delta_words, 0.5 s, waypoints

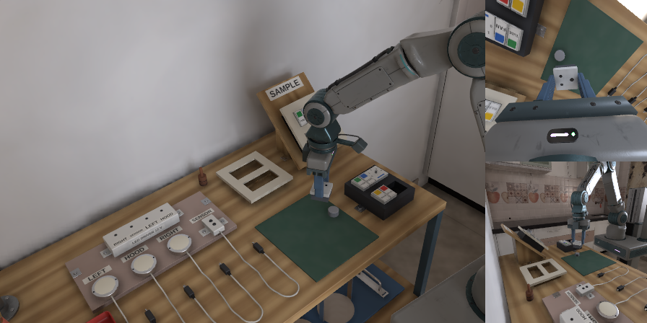R 125 780 891, 0 100 0, -37 0 -93, 44. Base. Camera 886, -6 61 79, 100 9 0

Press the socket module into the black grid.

R right 82 away 19 cw 56 close 11 B500500500
